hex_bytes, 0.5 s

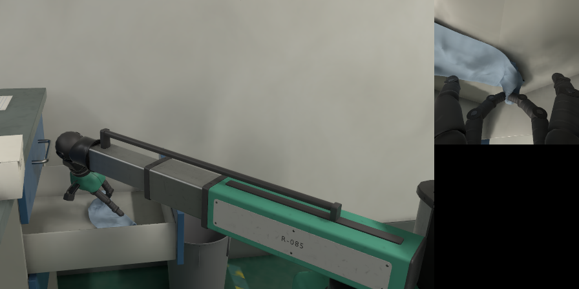R -320 717 1295, 15 88 45, -91 -5 40, 126, tips 19 -88 140, 18 84 142, -18 8 144, -18 -8 144. Camera 1180, 1 38 93, 100 -4 0

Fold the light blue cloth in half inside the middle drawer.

7BF7578198C77C6B51010800800800800800800800800800800800800
